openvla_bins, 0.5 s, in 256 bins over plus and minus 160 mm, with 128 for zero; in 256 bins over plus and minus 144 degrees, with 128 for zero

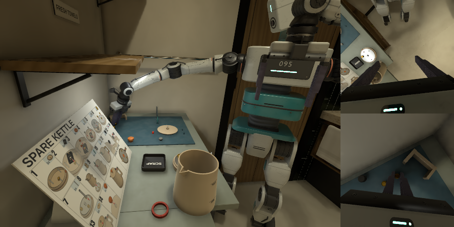R -351 57 1046, -42 75 52, 50 -28 82, 18. L 353 -45 520, -5 94 35, 91 18 -36, 128. Base. Camera 1261, 5 -94 -35

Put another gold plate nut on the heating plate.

134 112 118 128 126 127 0 128 128 128 128 128 128 255 128 128 128
